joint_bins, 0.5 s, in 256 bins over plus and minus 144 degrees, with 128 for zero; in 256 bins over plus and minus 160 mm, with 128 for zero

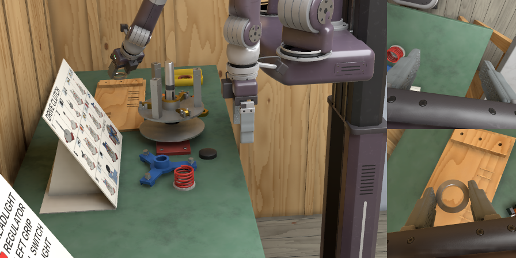R joints 17 42 65 46 -103 29 -41, 525 -437 130, 34 -60 -73, -87 -50 0, 51. L joints 40 11 27 136 -1 6 -39, 230 329 250, 0 0 -100, 0 100 0, 94. Torso joints 836. Base. Camera 439 1623 856, -7 -90 -42, -100 9 -3

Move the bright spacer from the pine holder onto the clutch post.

116 106 131 148 139 134 128 113 128 128 128 128 128 128 128 255 128 128 128 128
